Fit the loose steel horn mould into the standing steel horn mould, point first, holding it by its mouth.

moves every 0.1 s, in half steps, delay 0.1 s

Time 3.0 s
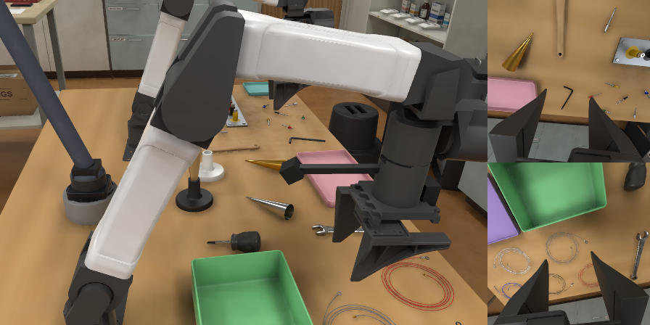C528 R538598365499600501491499600075 L523598511499600499490501600075

hold
R498500513499506499500
R494500532498514494496
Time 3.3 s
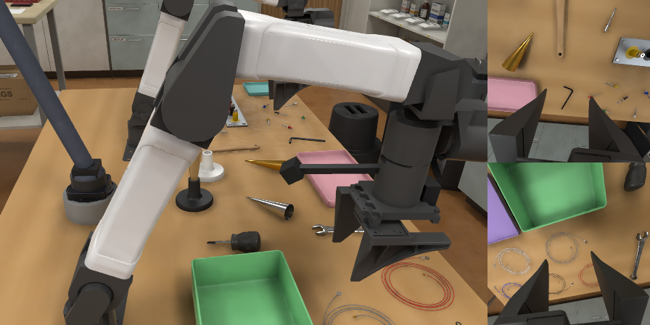C528 R538598365499600501491499600075 L523598511499600499490501600075

R491506565496526493500
R486512598496538493496
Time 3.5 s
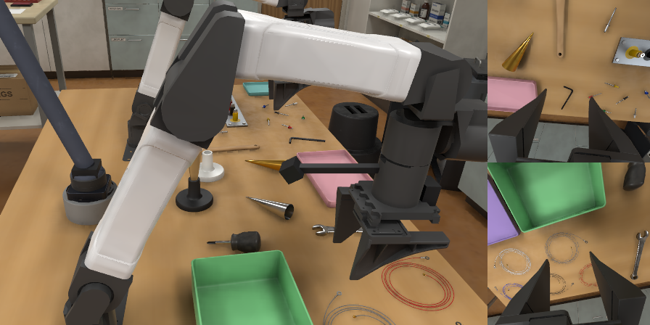C528 R538598367499600501493499600071 L523598511499600499490501600075

R481522629496546493500
R482534645495556494495
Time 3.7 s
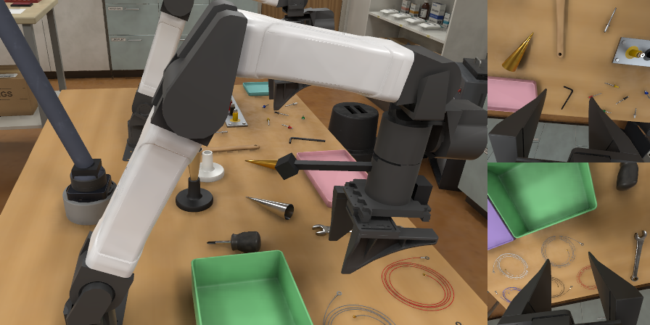C528 R536600374498600500499500600067 L523598511499600499490501600075

R479538647493564495500
R476538647493568495497
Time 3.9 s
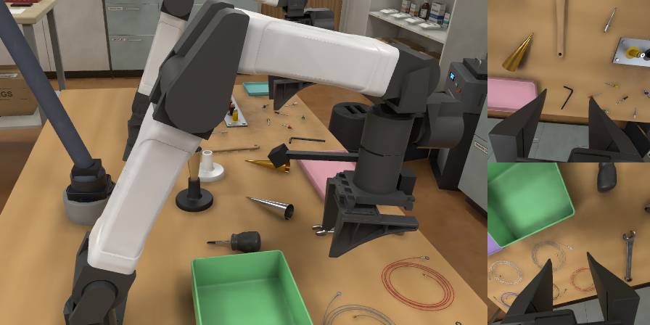C528 R535602384499600499508501600062 L523598511499600499490501600075

R480534649495572491500
R485530652496572490500
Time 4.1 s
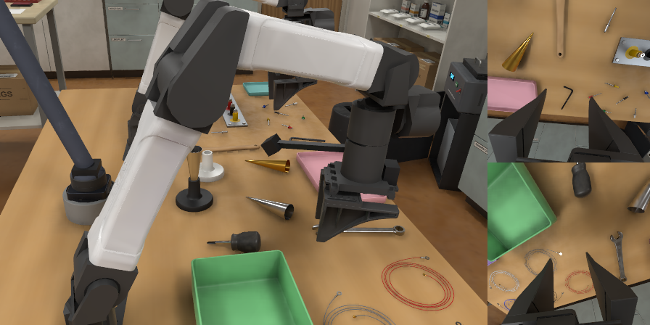C528 R533603394501600499520501598059 L523598511499600499490501600075

R490534651499574490500
R491540647498574491500
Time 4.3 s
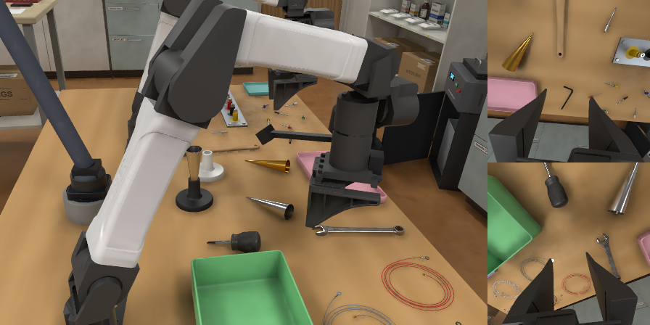C528 R531604403502600499532500595059 L523598511499600499490501600075

R490546630496570493500
R488552601495564494500
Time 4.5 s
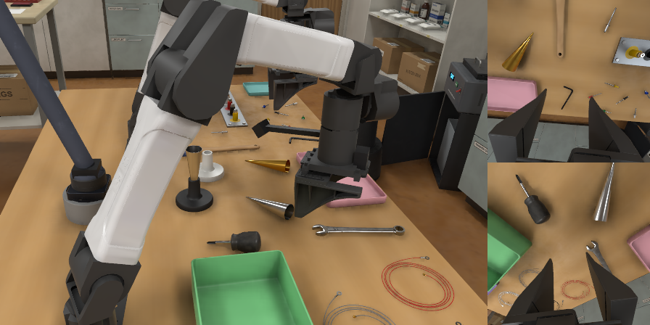C528 R529607412502600498543501590059 L523598511499600499490501600075

R491550575493556495500
R499546549495546497500
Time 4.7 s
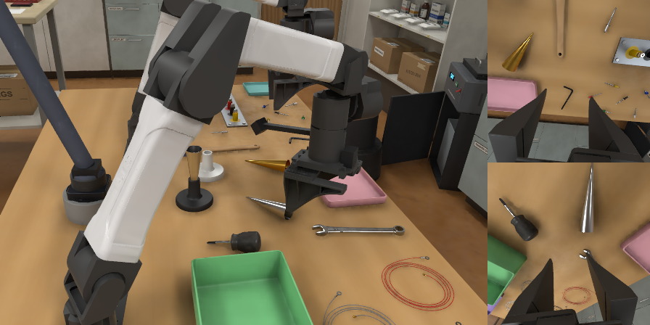C528 R527609419503600497553501585059 L523598511499600499490501600075

R501542528495536497500
R502540514
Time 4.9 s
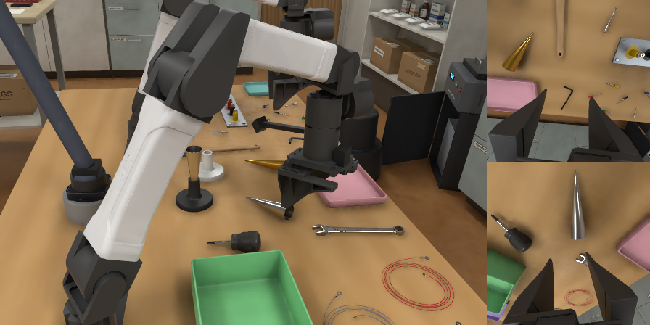C528 R527610422504600497560500580059 L523598511499600499490501600075

R501534507
hold
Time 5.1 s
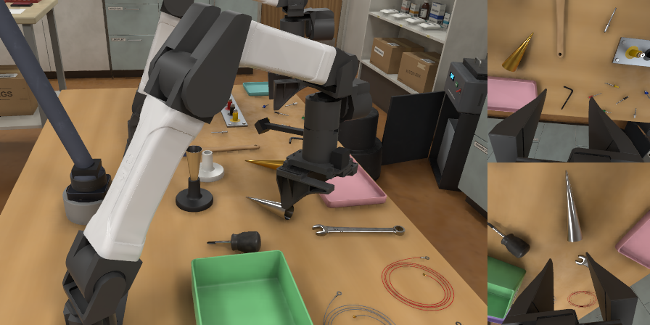C528 R527612422504600496564500577059 L523598511499600499490501600075

R500524503496506501500
hold
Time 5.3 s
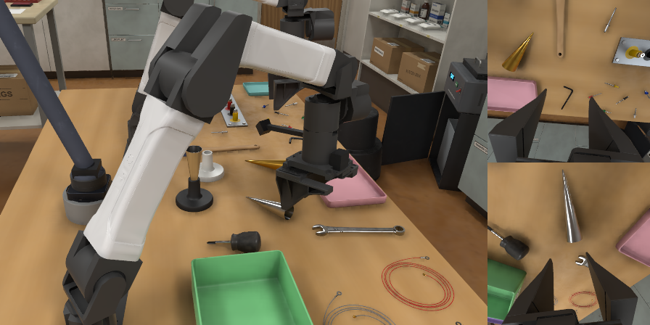C528 R528612423504600496565500576059 L523598511499600499490501600075

hold
R492518509498504504500
R487512525502506509500
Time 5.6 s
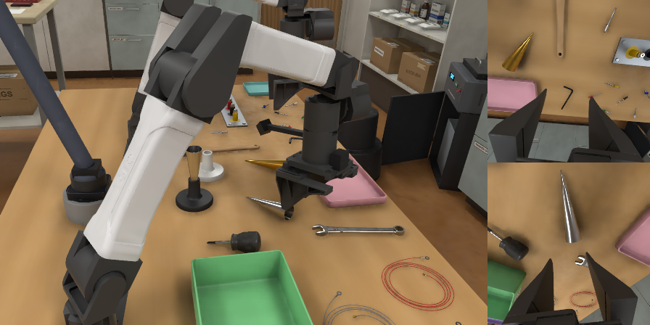C528 R528612423504600496566500575059 L523598511499600499490501600075

R484524536504508510500
R485548546505508512500
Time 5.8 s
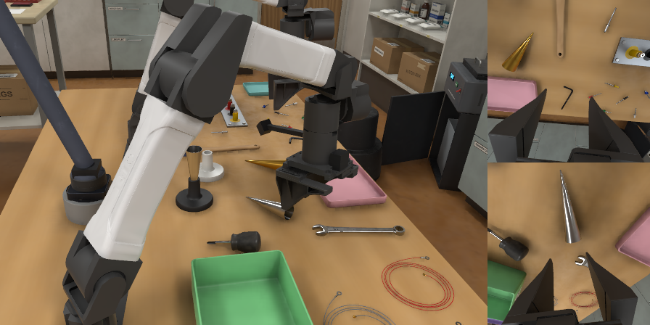C528 R528612423504600496566500575059 L523598511499600499490501600075

R489562545
R494570538505506506500
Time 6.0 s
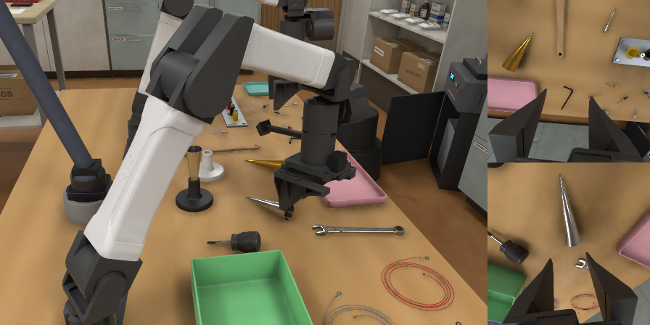C528 R526615425501600496567502574059 L523598511499600499490501600075

R498566531505506503500
R499558520
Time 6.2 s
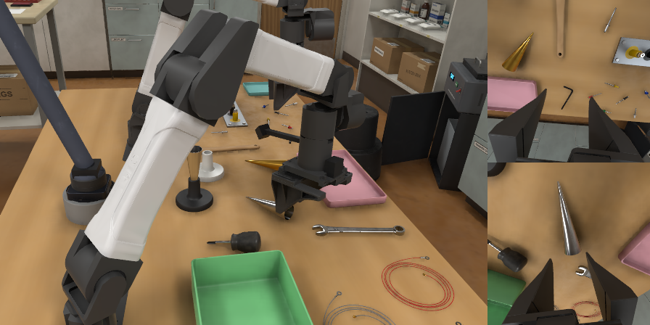C528 R526618427500600497568502573059 L523598511499600499490501600075

R495550512
R495540510
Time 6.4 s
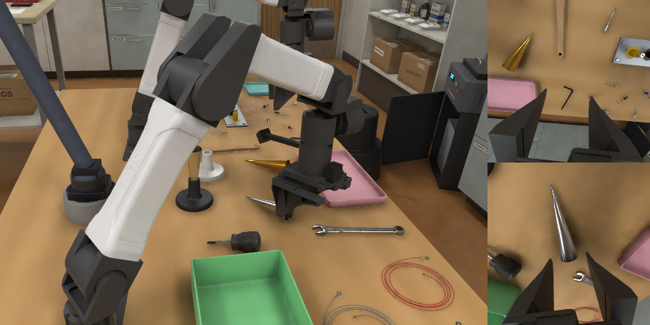C528 R526621428500600498569501573059 L523598511499600499490501600075

hold
hold
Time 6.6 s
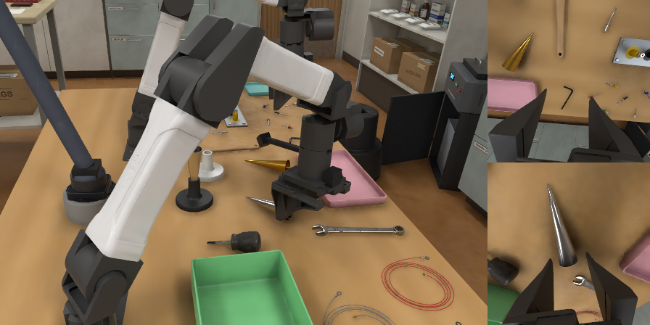C528 R526622429501600498569501572059 L523598511499600499490501600075

hold
hold
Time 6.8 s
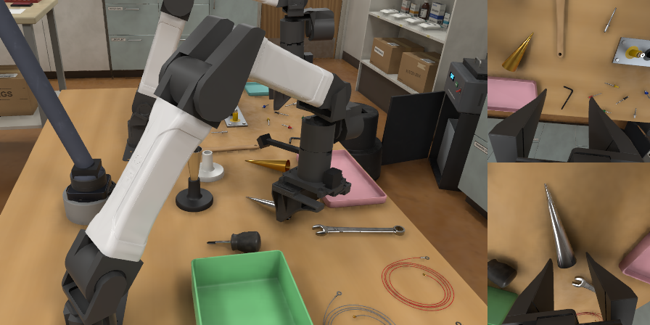C528 R527623429501600499569500572059 L523598511499600499490501600075

R490522504500500506477
R491518502
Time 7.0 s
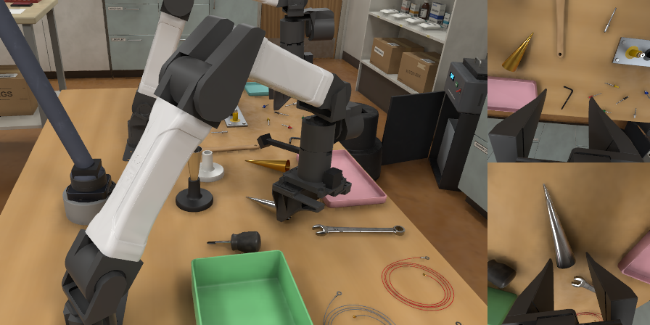C528 R527623429501600499569500572059 L523598511499600499490501600075

R493514501498500504472
hold
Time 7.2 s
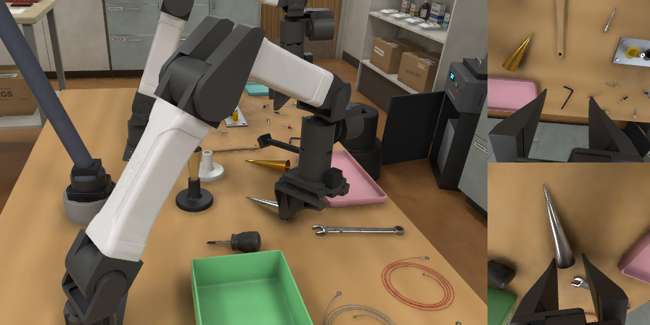C528 R527623429501600499569500572031 L523598511499600499490501600075

R493510501499500501496
R497496497498494494500
R499476496499486484500
R499454496499478474500
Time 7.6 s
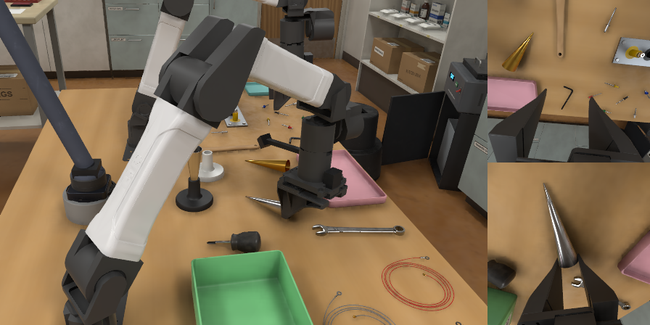C528 R527622429501600499569500572031 L523598511499600499490501600075

R495432497501470465500
R491408502501464456500
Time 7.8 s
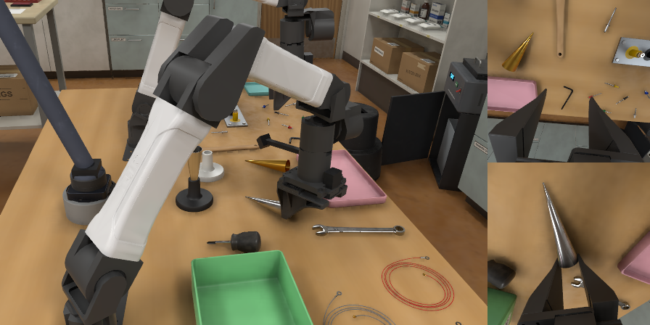C528 R527622428504600498567498574031 L523598511499600499490501600075

R491392508503460449500
R487390509505458445500
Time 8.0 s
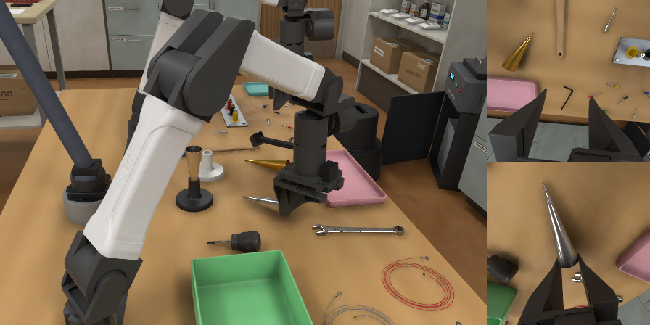C528 R526616428512599499561493579031 L523598511499600499490501600075

R483396507503458444500
R481402503502458445500
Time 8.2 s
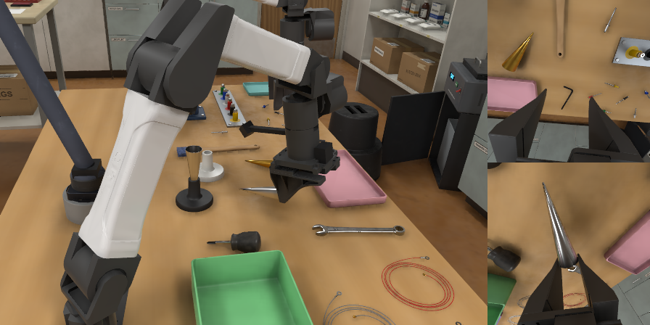C528 R524609430523597503553485583031 L523598511499600499490501600075

R481404503502458445500
R483404505500460443500
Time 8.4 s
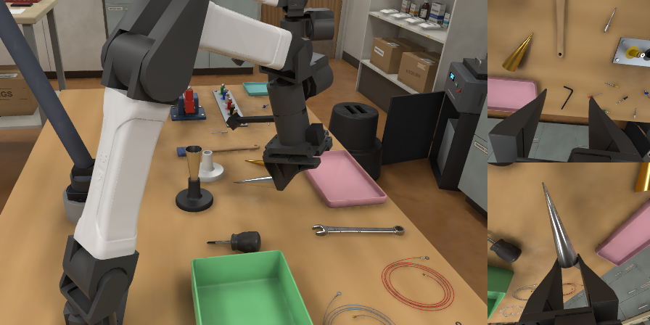C528 R522603430532594506544479587031 L523598511499600499490501600075

R483404505502460442500
R477404504501460441500
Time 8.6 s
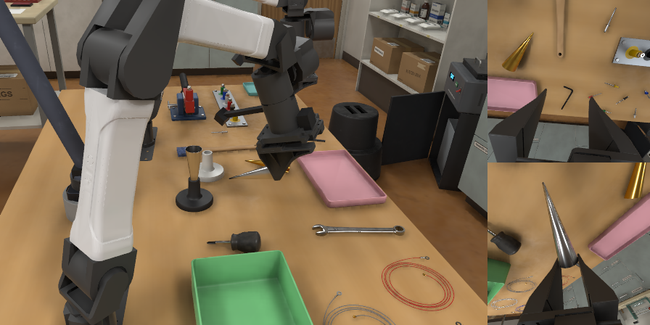C528 R520597430541591510534474590031 L523598511499600499490501600075

R474404501501462441500
R473404503499462439500
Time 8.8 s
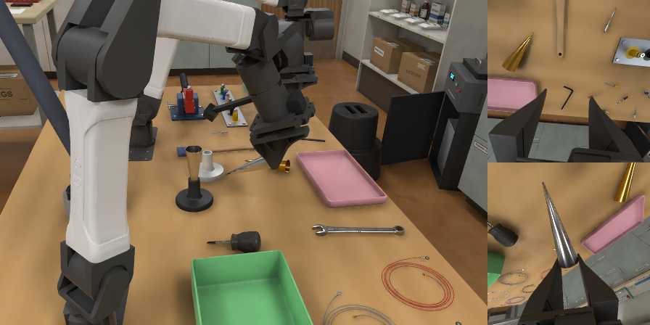C528 R518591431550585515523470593031 L523598511499600499490501600075

R473404505499464439500
R473404508499464439500
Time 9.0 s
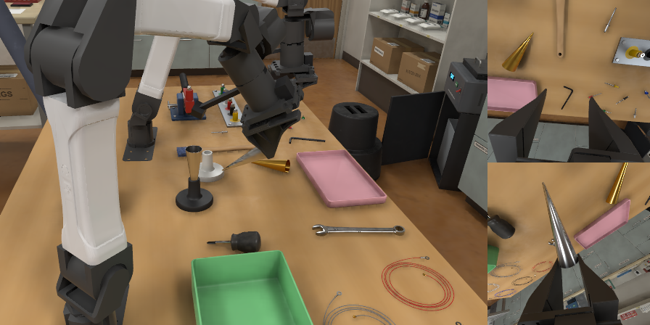C528 R515585431558579520512468594031 L523598511499600499490501600075

R470406511499464439500
R465410512501464441500
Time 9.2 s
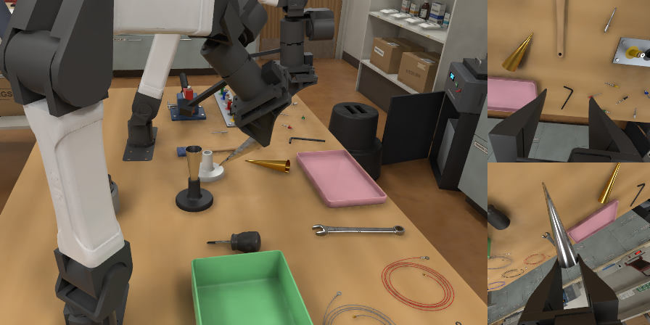C528 R512580432565572525500467594031 L523598511499600499490501600075

R458412513501464441500
R451416514502464442500
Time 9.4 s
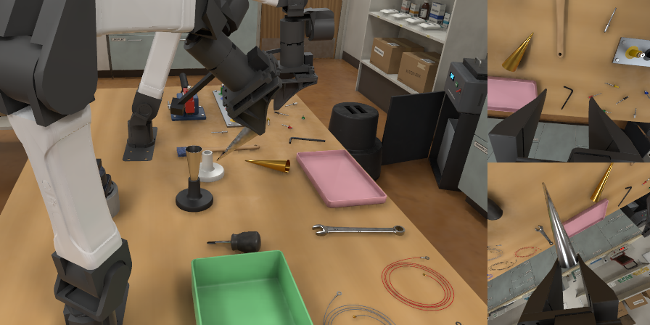C528 R509574433570564531489467594031 L523598511499600499490501600075

R447420515502464442500
R442424516503462444500
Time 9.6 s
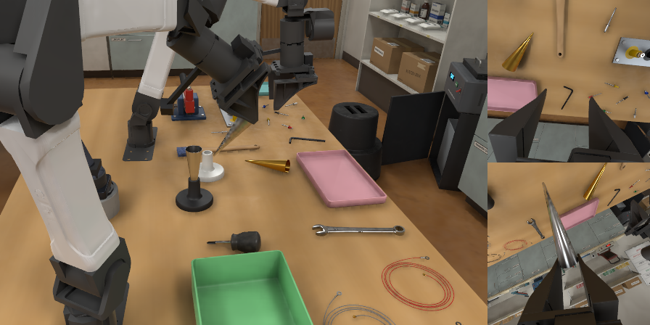C528 R505569434574556538477468592031 L523598511499600499490501600075

R438432518503462444500
R437438519505462445500
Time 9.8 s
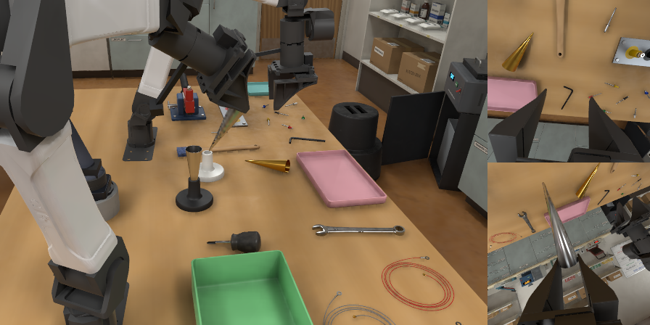C528 R500565435575548545465471589031 L523598511499600499490501600075

R435448520506462444500
R432460523506464444500
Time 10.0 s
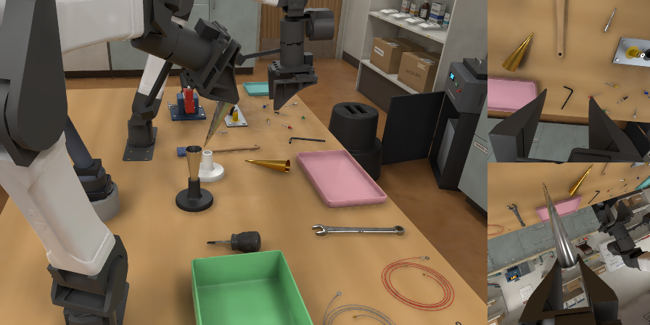C528 R495562436575540553454474585031 L523598511499600499490501600075

R431472524506466444500
R438484523507470448500
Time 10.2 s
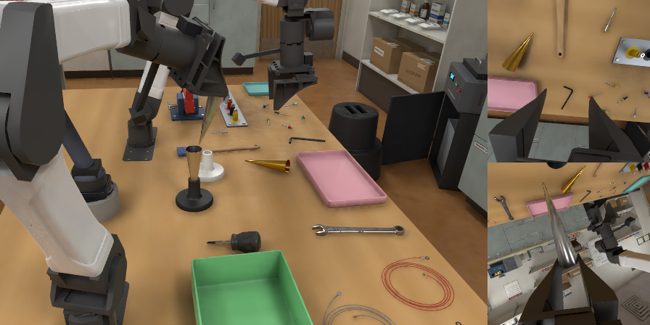C528 R490561437574532560444479580031 L523598511499600499490501600075

R451490523508476452500
R466492516509484459500
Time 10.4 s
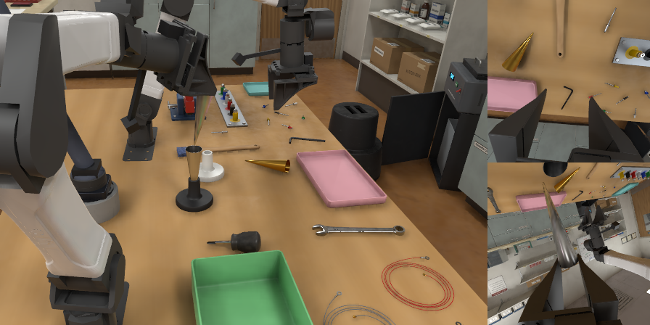C528 R485562439571524566435486575031 L523598511499600499490501600075

R481490512509490468500
R490486509510496475500
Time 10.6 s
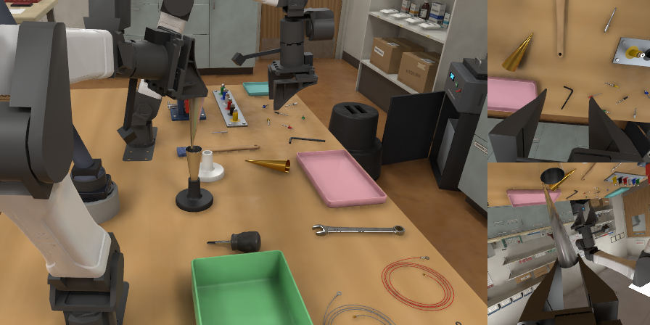C528 R482563440569519569431492572031 L523598511499600499490501600075

R497482505
R500482503
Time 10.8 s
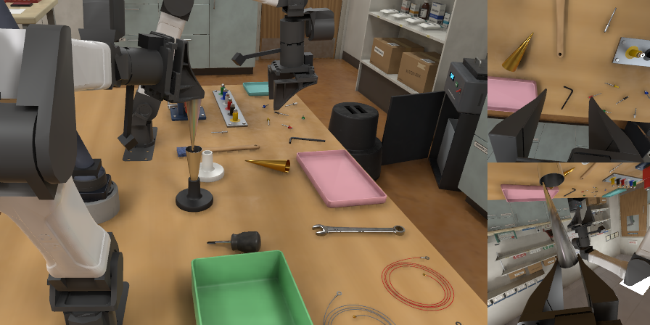C528 R481563441569515571429495570031 L523598511499600499490501600075

hold
hold
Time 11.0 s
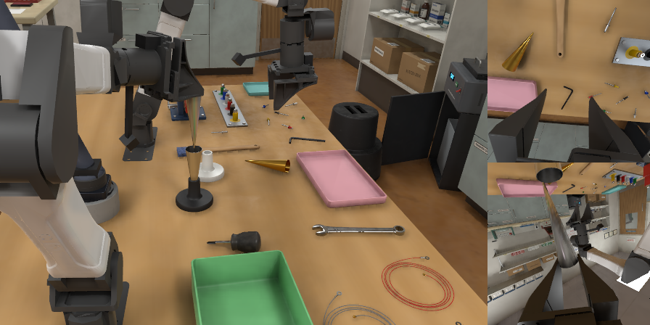C528 R481562442569512571429495570031 L523598511499600499490501600075

hold
R500502500511500503500
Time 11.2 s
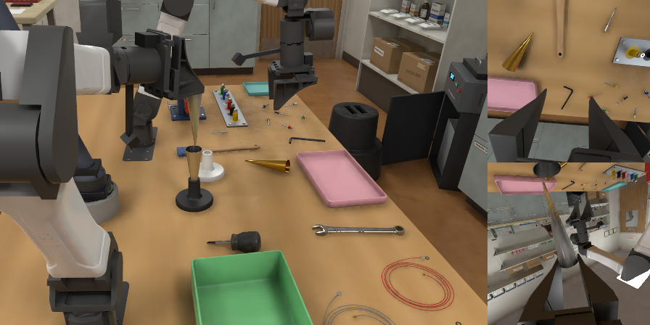C528 R481561442570511571429494570031 L523598511499600499490501600075

R503512503519500510500
R505540503523500511500
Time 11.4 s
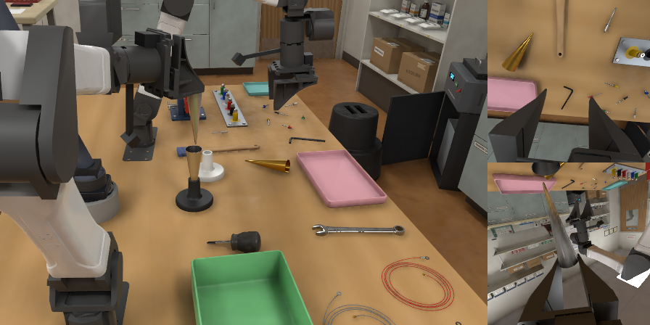C528 R481561442570510571429494570031 L523598511499600499490501600075

R507566505523500511500
R507578505522498510500
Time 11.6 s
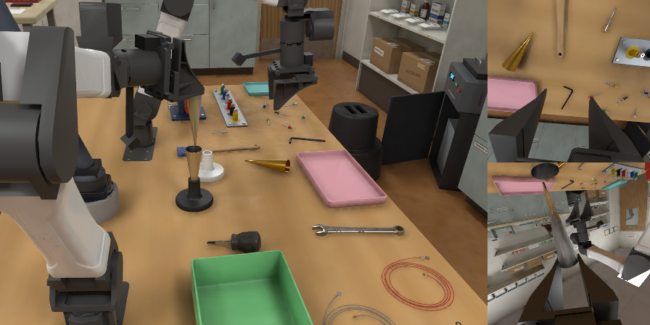C528 R481564442570510571430491570031 L523598511499600499490501600075

R505576503
R502558506
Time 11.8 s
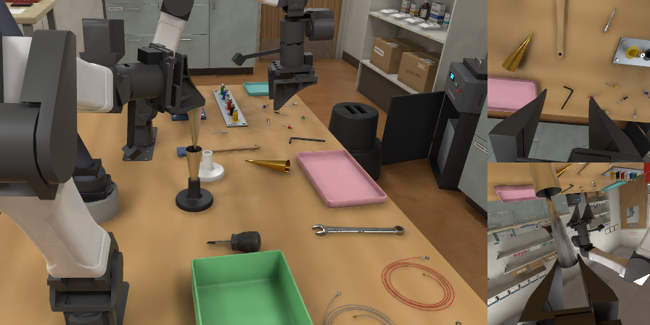C528 R482571441570509571430489570031 L523598511499600499490501600075

R500538508
R500516508
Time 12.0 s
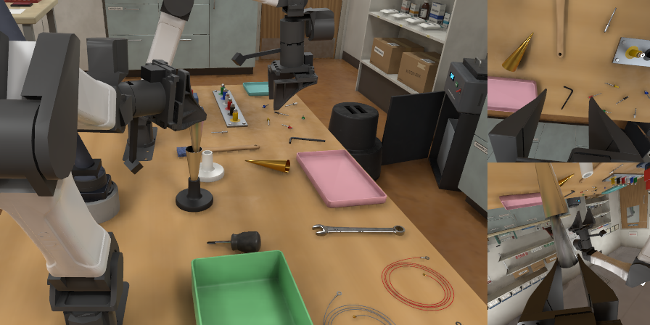C528 R482576441569510571430488570031 L523598511499600499490501600075

R500504508
hold
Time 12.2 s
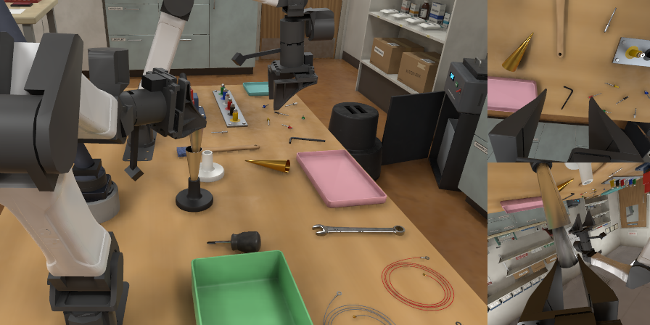C528 R482578441569508572429486569031 L523598511499600499490501600075

hold
hold
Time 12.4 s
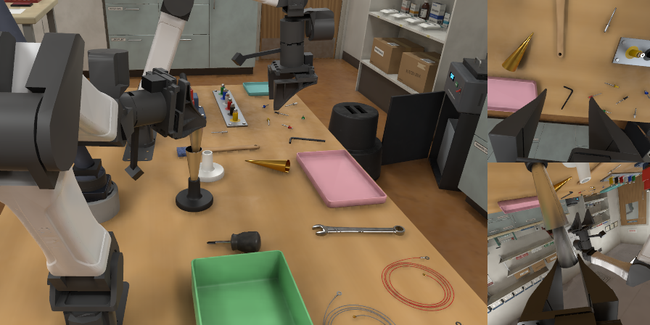C528 R482577442569507572429484569031 L523598511499600499490501600075

hold
R494522502499498499500
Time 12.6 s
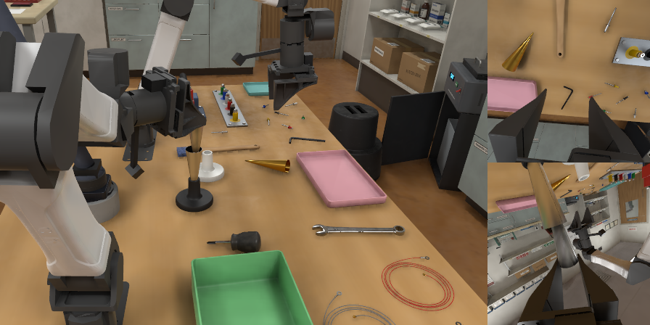C528 R482576442569506572429483569031 L523598511499600499490501600075

R490536504496496496500
R489554502495494494500
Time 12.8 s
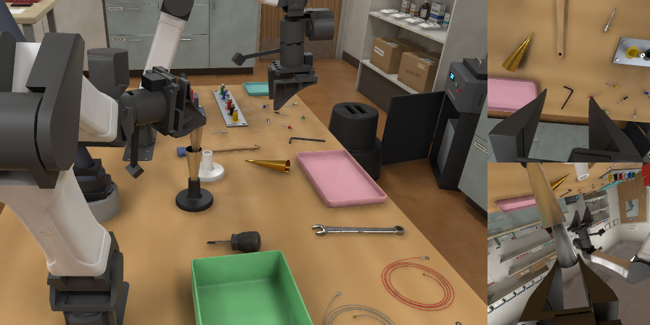C528 R482577442569506572429483569031 L523598511499600499490501600075

R490564501
R492562500
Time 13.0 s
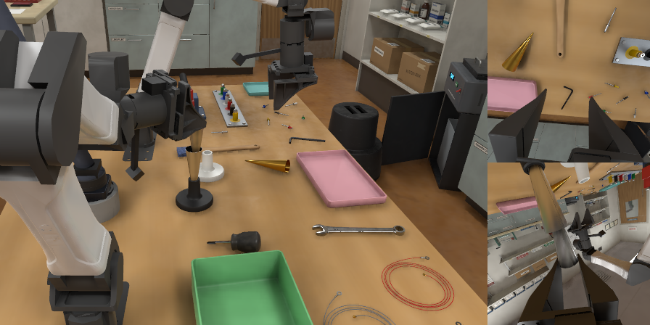C528 R481580442569507572429485569031 L523598511499600499490501600075

R492552500
R494540500
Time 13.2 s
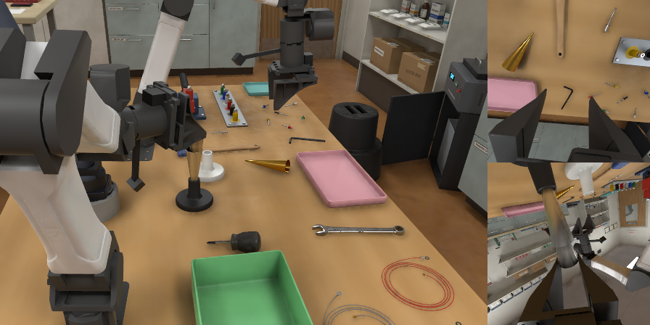C528 R481585442568508573428487569031 L523598511499600499490501600075

R496530498
R497522497
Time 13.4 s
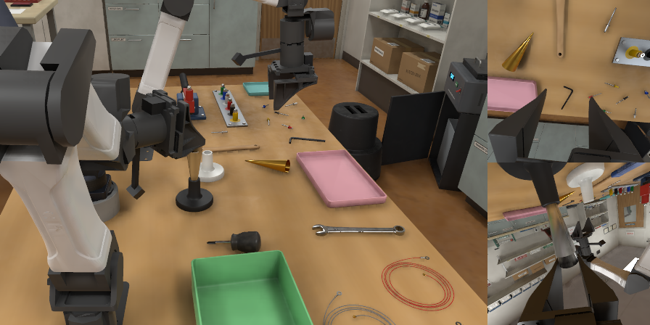C528 R481588442568507573428487568031 L523598511499600499490501600075

R497518497
hold
